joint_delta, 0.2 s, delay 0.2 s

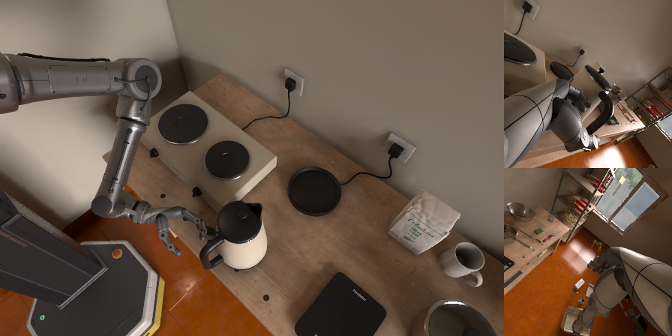R joints 113 34 -71 67 -100 87 -122, 673 56 1481, 0 0 -100, 100 0 0, 104, tips 9 -10 133, 25 112 135, 7 113 135, -11 113 131. L joints -3 63 -62 122 126 86 20, 399 405 946, 95 -19 -23, -18 -98 5, 58, tips 13 -14 134, 25 -88 135, 6 -88 136, -11 -89 131. Torso joints 927. Camera 723 327 1790, -37 37 -85, 73 69 -1

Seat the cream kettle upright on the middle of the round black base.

R500500500501500500501500 L510478509482518510482501t499500500i500500500m500500500r500500500
